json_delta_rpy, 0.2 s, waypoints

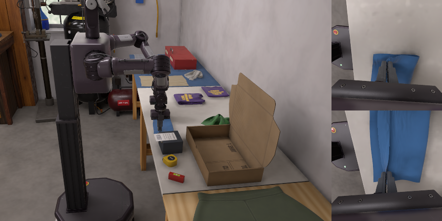R 416 -42 22, 0 0 -100, 100 1 0, 2. L 436 162 24, 1 0 -100, 100 1 1, 3. Base. Camera 157 -1594 902, 17 89 -43, 99 -17 4

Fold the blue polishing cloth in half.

{"right": {"position": {"x": -0.3, "y": -0.2, "z": -3.6}, "rotation": {"roll": -0.1, "pitch": 0.0, "yaw": 0.1}, "grip": 0.00}, "left": {"position": {"x": -0.8, "y": 0.8, "z": -5.7}, "rotation": {"roll": 0.2, "pitch": 1.0, "yaw": -0.5}, "grip": 0.01}}
